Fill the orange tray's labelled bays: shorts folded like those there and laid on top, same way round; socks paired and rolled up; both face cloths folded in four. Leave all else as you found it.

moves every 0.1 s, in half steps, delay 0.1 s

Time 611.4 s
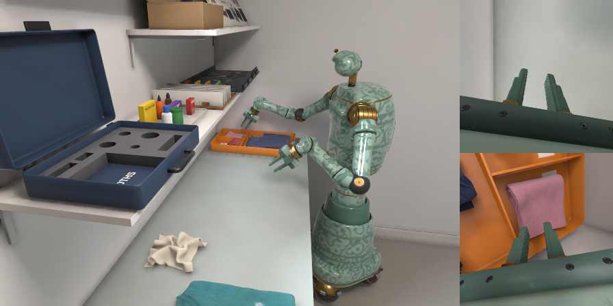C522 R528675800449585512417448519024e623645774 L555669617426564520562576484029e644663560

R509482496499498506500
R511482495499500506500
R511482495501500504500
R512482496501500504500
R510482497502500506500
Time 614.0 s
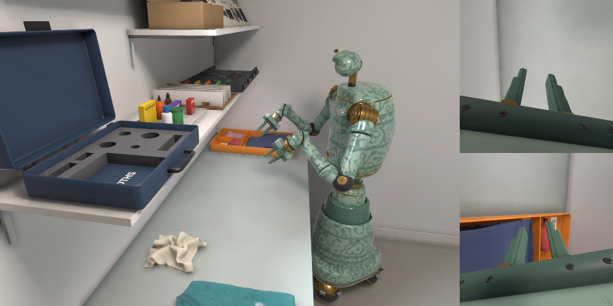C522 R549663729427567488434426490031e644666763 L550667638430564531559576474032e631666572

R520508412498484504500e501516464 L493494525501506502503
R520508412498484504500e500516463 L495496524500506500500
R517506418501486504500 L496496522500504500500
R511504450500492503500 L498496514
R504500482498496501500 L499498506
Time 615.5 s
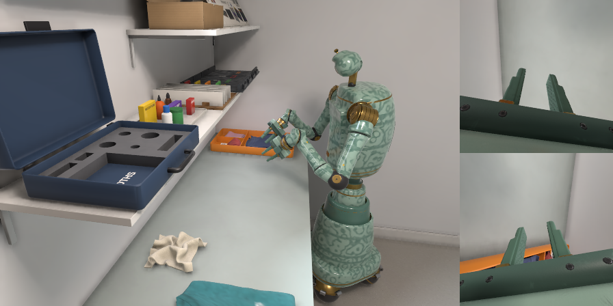C522 R554666706427564477438423481034e644671752 L549666644431564534557577471035e627667577

B500508499
B500512499
B500516499
B501521498
B501525497
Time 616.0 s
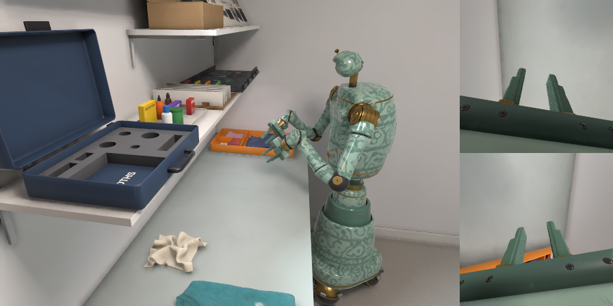C522 R553666700427564477438423482034e643671745 L548666639431564534557577471035e626667570

B500528497
B500532497
B501535497
B501539497
B501543497
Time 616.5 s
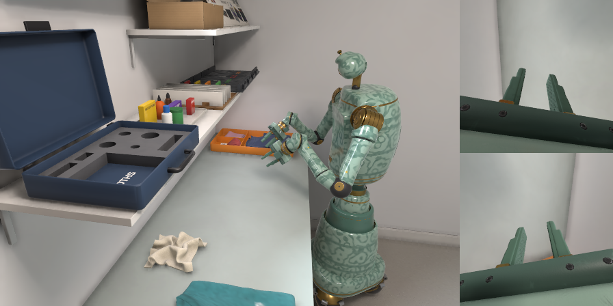C522 R552666685427564478438423482034e642671727 L546666624432564535557577470035e623667553

B501546496
B501548495
B501551495
B501554495
B501556495
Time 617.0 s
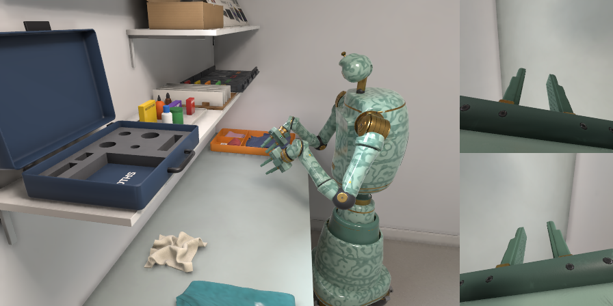C522 R549666661426564479438423483034e641671702 L543666600432564536556577469035e618667528

B501558495
B501560495
B501562495
B501563495
B501564494
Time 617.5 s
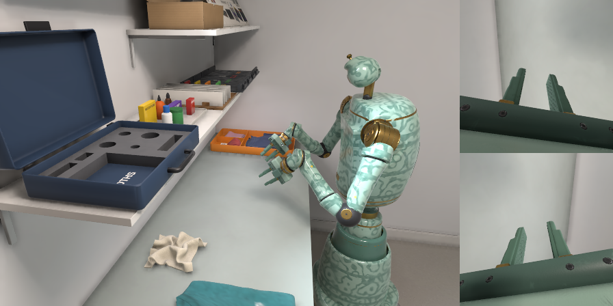C522 R546666632426564480438423484034e638671670 L538666571433564537556577468035e612667496

B501565494
B501565494
B501566494
B501566494
B501565494
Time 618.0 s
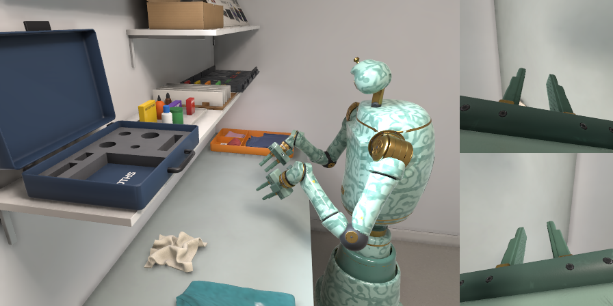C522 R542666603426564482437423486034e635671643 L533666542434564538555577467035e606667469

B501565495
B501564495
B502562494
B502561494
B501560495
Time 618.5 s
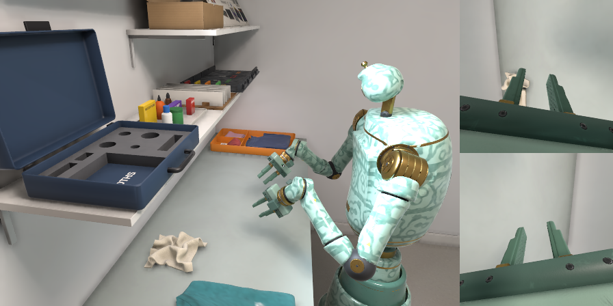C522 R537666568425564484437423487034e630671603 L526666508435564540554577466035e597667430

B501557495
B501556495
R501500501 B501553495
B501550496
B501548496
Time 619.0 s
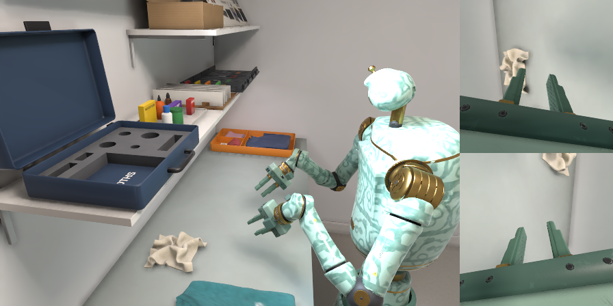C522 R532666541425564485437423488034e626671574 L520666481435564541554577465035e589667403

B500545496
B500542496
B501538497
B501535497
B501531497
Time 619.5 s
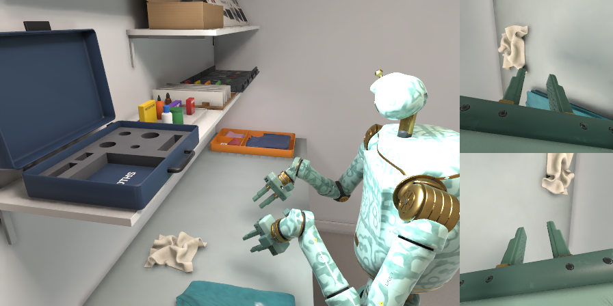C522 R528666520425564486437423489034e623671553 L515666460436564542553577464035e584667382

B500527497
B500524498
B500520499
B500515499
B500511499
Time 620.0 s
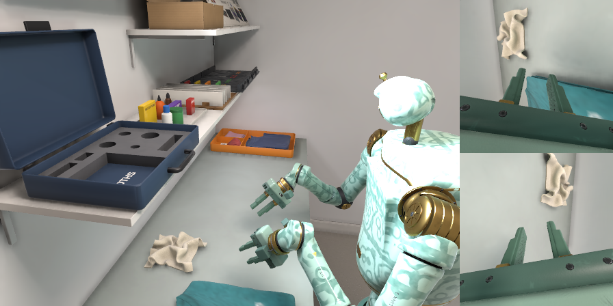C522 R525666508425564487437423490034e621671542 L513666448436564543553577464035e581667371

B500507499
hold
hold
hold
hold
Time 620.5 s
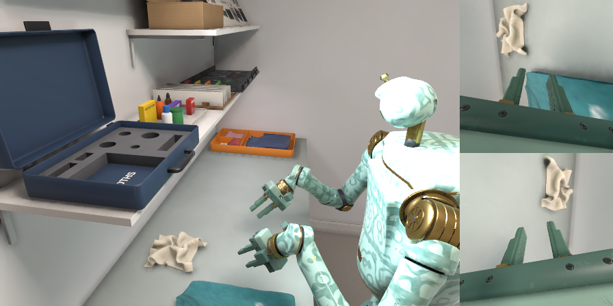C522 R525666506425564487437423490034e620671540 L512666446436564543553577464035e580667369

hold
E502500
E519500
E549500
E581500
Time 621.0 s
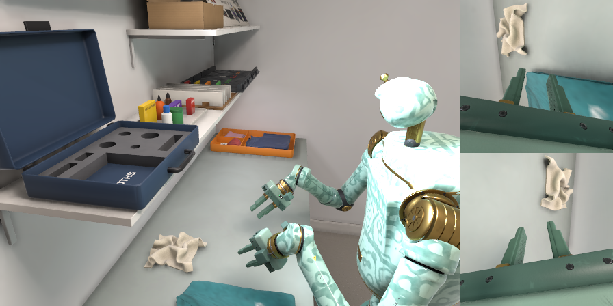C522 R525666506425564487437423490034e621671540 L512666446436564543553577464035e580667369

E601500
E601500
E581500
hold
hold
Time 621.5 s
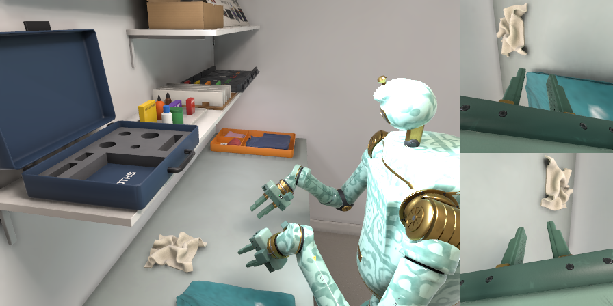C522 R525666506425564487437423490034e621671540 L512666446436564543553577464035e580667369

hold
hold
hold
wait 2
R491500506491510498500 L490506510500494502500
R480502512481520496500 L477512519501488504503
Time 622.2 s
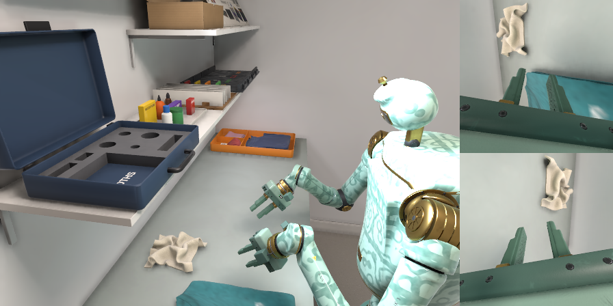C522 R525666506425564487437423490034e621671540 L512666446436564543553577464035e580667369

R474504513478524494500 L472514524503486504500
R476504513478524494497 L472512522503486505500
R478502513478524494500 L474512522503486505500
R478502513478524494500 L474512522501486506500
R477502515478524494500 L474514524501486506500
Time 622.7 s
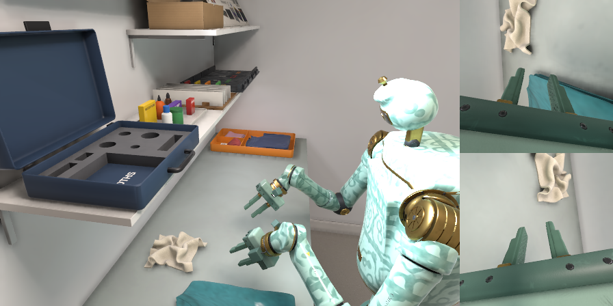C522 R519667510425566490434427518031e617672534 L505669452429561536554579472038e579669378

R477502515479524496500 L474514522503486504504
R478502513479524496500 L474512522503486504500
R478502511478524494500 L474512522501486506500
R476504513478524494500 L474514522501486506500
R476504513479524496497 L474514522503484505500
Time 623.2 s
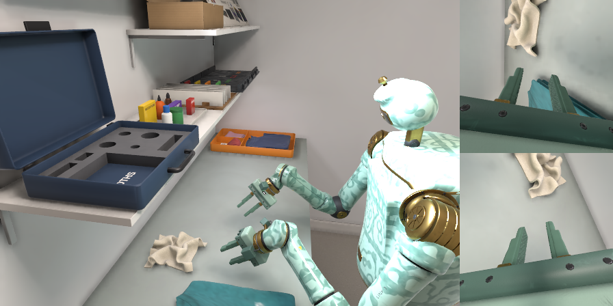C522 R513668513426567493438437546031e612672527 L498673459423557527554582480042e578670388

R480504510479524496497 L473514520503484505500
R480506504479524496500 L473514518501486504503
R478510501477524499500 L472516514501486504500
R478510501477524499500 L472518512501486506500
R480510502479524498500 L472520512499486506500
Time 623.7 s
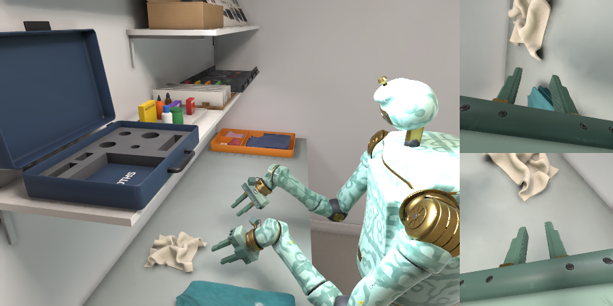C522 R506670516427569495451453573028e607671519 L489678464417553516552585490045e576669399

R480510502479524498500 L472520514499486506500
R480512502479524498500 L472518512501486504500
R478510502479524498500 L472518512501486504503
R478510501479524498500 L472518512501484506500
R480510500477526499500 L474520512501484506500
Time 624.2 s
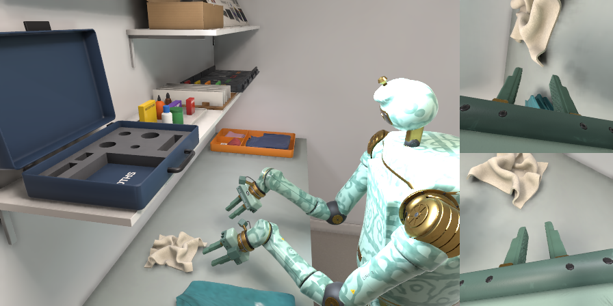C522 R500673516428569498467468589028e604670514 L482683467413549506549587496048e574666407

R480510500477524497500 L471520510499486504500
R480510500479524498497 L472520512499486504500
R480510502479524498500 L472518512501486506500
R482510502479524498500 L476516511501486506503
R488506500487514499500 L485510507
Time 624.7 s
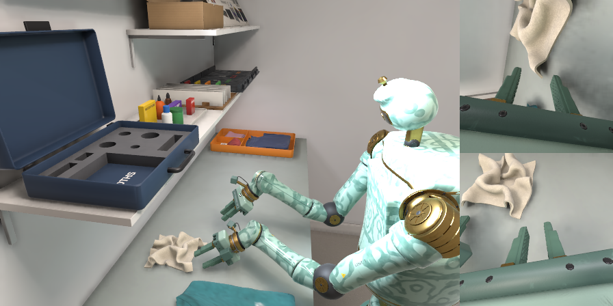C522 R494676516429570500488488599025e599667508 L474688471411545494545589503048e570660418

R496500499
hold
hold
hold
hold
L493496495499498504505
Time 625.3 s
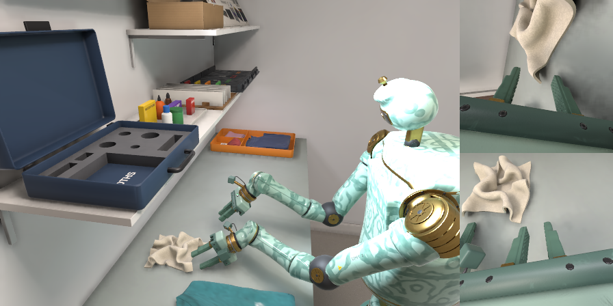C522 R493677516429571500494494600025e598666507 L472690472410544491544590504051e568658422

L486492493500498510511
L482490493500498512500
L478494492498498511500
L481494496499498506500
L485496497
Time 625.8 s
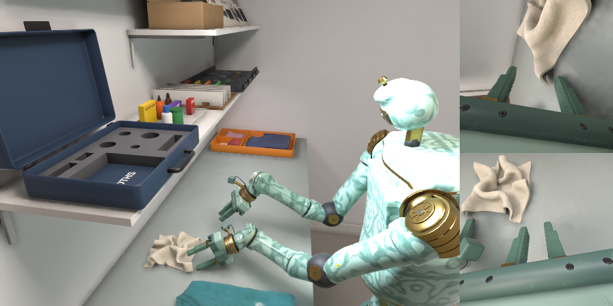C522 R493677516429571500494494600025e598666507 L468688470408537489536593504062e566655423

L483496497
L481500496
L481498498
L484498499
L484498499
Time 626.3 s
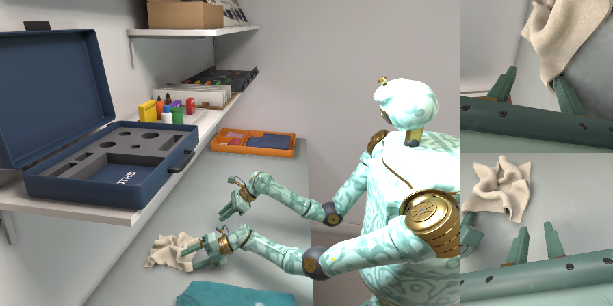C522 R493677516429571500494494600025e598666507 L463688470407536489536593504062e562650425

L485500497
L489498498
hold
hold
hold
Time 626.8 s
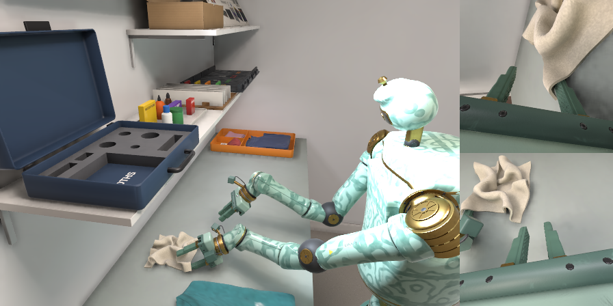C522 R493677516429571500494494600025e598666507 L460688470407536489536593504062e561648427

L500502498499500496486
L500506498500500492473
L502506500501500487500
L504506501501500487487
L506508501501500487500
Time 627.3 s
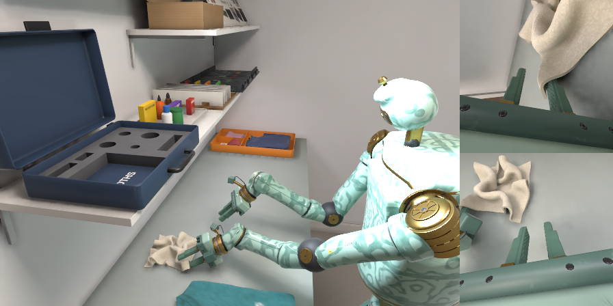C522 R493677516429571500494494600025e598666507 L460689469410542489542591505023e560647427

L508508500501500487487
L508508500502500489500
L508508500502500489495
L506506501500500492500
L504504501
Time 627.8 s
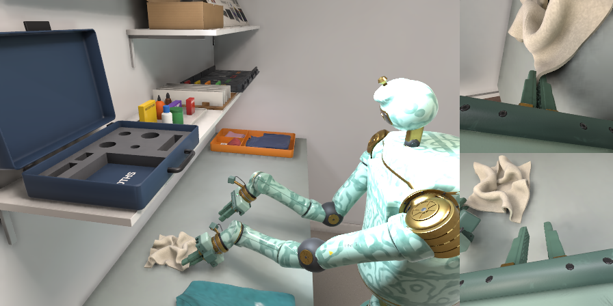C522 R493677516429571500494494600025e598666507 L461691469415551490551586506003e560647427

L504502499500500498500
L502500500
hold
hold
hold
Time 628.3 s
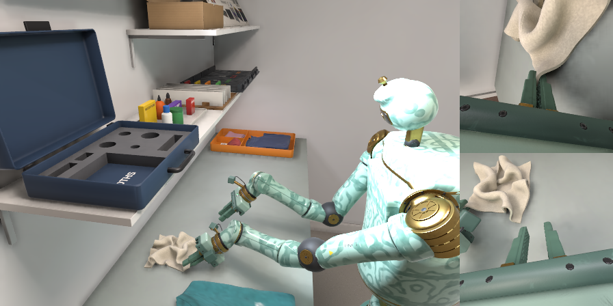C522 R493677516429571500494494600025e598666507 L462692469416553490552585506003e560647427

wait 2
R494506491500502500500 L502498500502508500500
R488514482498504500500 L502498500502518500500
R485516477e496498499 L500498498500522500500
R485516475498502500500e496498511 L500498500500520498500
R485516479498502500500e494496509 L502498502500520498500
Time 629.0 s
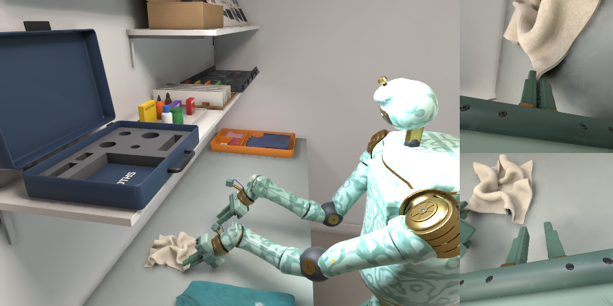C522 R490680513429571501496495600025e597666507 L462692469415553500553585499003e561652420

R487516478498504500500e494496499 L500496500500522500500
R487516476e492494491 L502498498502522500500
R485516477500502500500e492494491 L502498500502520498500
R485516477498502500500 L502496502500520498500
R485516479498504500500 L500498502500522498500
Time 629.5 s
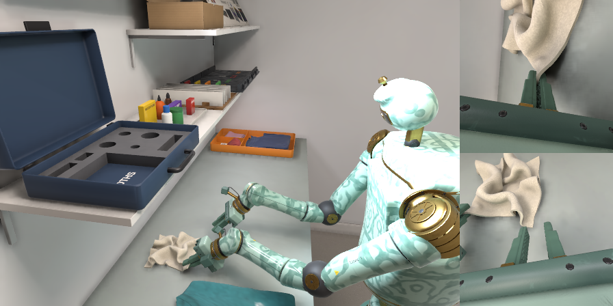C522 R486685507430571502499496600025e595664506 L462692470418555516554584490003e561655411

R485514477 L502498500502522498500
R487516476498502500500 L502496500502522500500
R487516478498502500500 L502498500500522500500
R488516480498502500500e488490502 L502496500500520498500
R491508488e491494506
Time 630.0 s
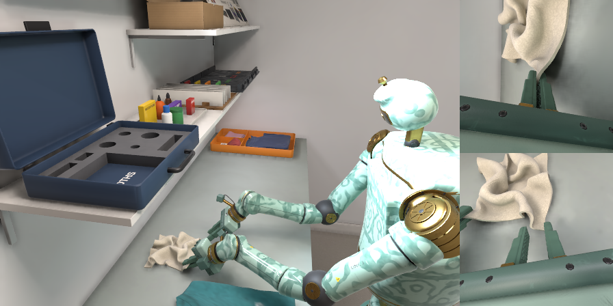C522 R482689501429571503501497600025e592662504 L463691470422555530552583480003e559655404

Re497498505 L502498500
R502500500
hold
hold
hold
R494502501498502502496
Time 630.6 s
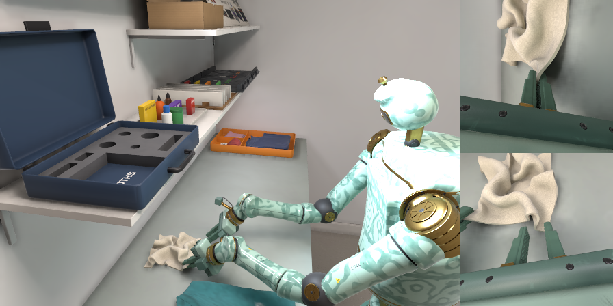C522 R481690500429571503502498600025e591661505 L463691470424556534551583478003e558654402

R488504502499504504494
R484504503499506504500
R484504503499506504497
R486504503497506505500
R488506502497504505500
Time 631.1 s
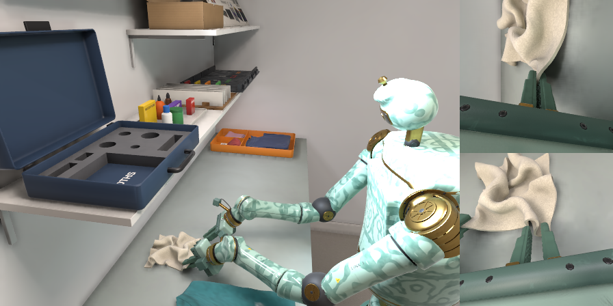C522 R477692501427568505506499600016e589660505 L463691470424556534551583478003e558654402

R486506503
R486508503500502502500
R488508502 L500498500500502500500
R490510500
R488508500
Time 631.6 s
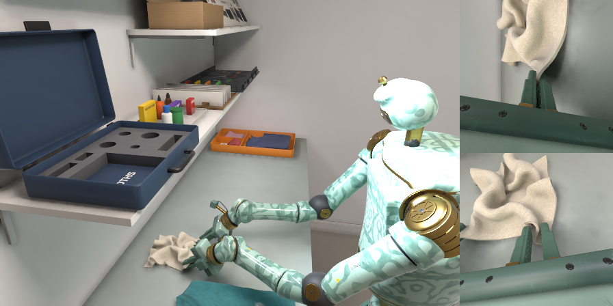C522 R474694501426567506508500600016e587658505 L463691470425556534551583478003e558654402

R488510500 L502500500
R488510500
R490508500
R494504501
hold
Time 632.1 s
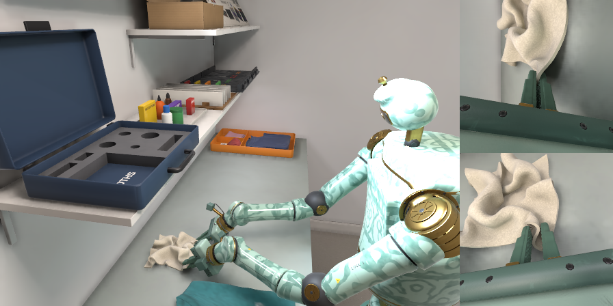C522 R470697501426567506508500600016e583654506 L463691469425556534551583477003e558654401

hold
hold
R499500496500500500493
R499500494500498500492
R501500494500498500494
R501500496
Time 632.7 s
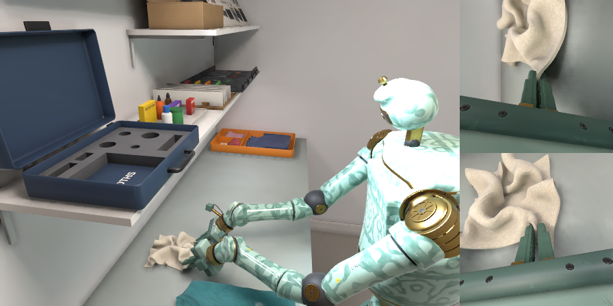C522 R470697501426567505507500600004e583653506 L463691469425556534551583477003e558654401

hold
hold
hold
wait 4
R500496500508492500500
R500492502516482499500
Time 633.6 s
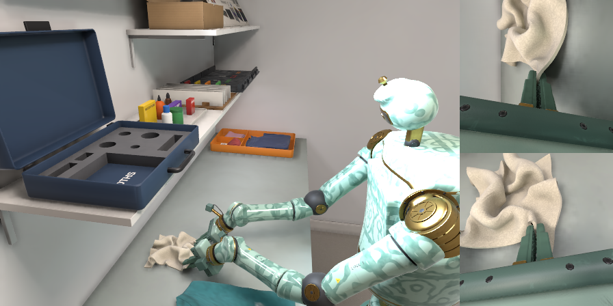C522 R470697500426567505507499600004e582653506 L463691470425556534551583477003e558654401

R501492504520478500500
R500490502520476500500
R502490502520478500500
R503490504520478500500
R502492502520478500500
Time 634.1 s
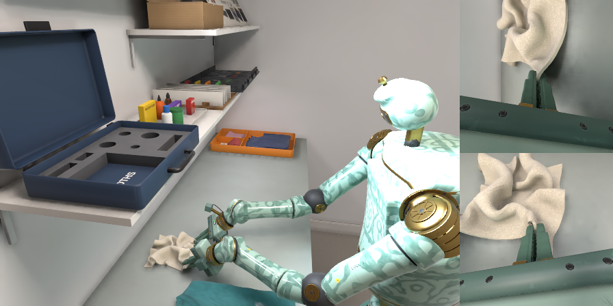C522 R470695501426567502484479596003e583654510 L463691469425556534551583477003e558654401

R501490504520478500500
R501490504520476500500
R503492504521476502500
R503496505521478502500
R501496504521478502500
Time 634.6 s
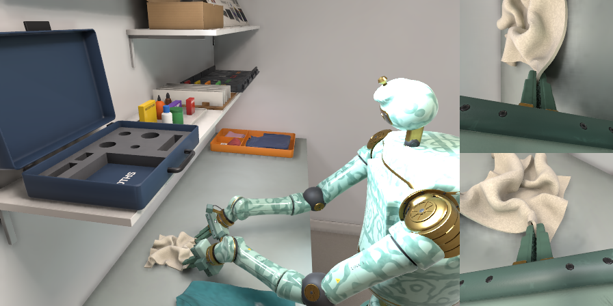C522 R471693502425566500466463587003e583654514 L463691470425556534551583477003e558654401

R501494506521478504500
R503494505521478504500
R503496505521478502500
R501494504521478502500
R501496504519478502500
